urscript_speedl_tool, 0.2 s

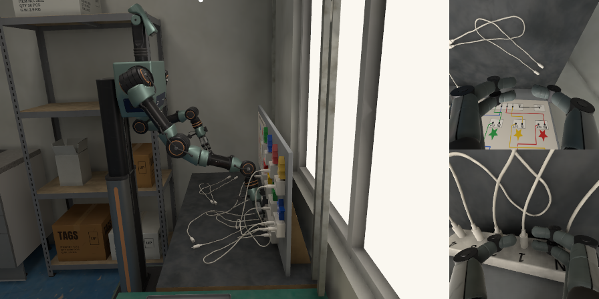R 139 691 1304, 23 94 -24, 1 24 97, 22, tips 0 -20 129, 12 19 130, -12 18 131. L -113 520 1879, 37 93 0, 1 0 100, 22, tips 0 20 129, 12 -19 131, -12 -19 130. Base. Camera 740, -1 27 96, 100 3 0

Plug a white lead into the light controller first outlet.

speedl(in_tool([0.000, 0.000, 0.000, 0.00, 0.00, 0.00]), a=5) # right
rq_move(211) # right
set_thumb([0.000, 0.000, 0.000]) # right
set_index([0.000, 0.000, 0.000]) # right
set_middle([0.000, 0.000, 0.000]) # right
speedl(in_tool([0.000, 0.000, 0.000, 0.00, 0.00, 0.00]), a=5) # left
rq_move(211) # left
set_thumb([0.000, 0.000, 0.000]) # left
set_index([0.000, 0.000, 0.000]) # left
set_middle([0.000, 0.000, 0.000]) # left
set_base([0.000, 0.000, 0.00])
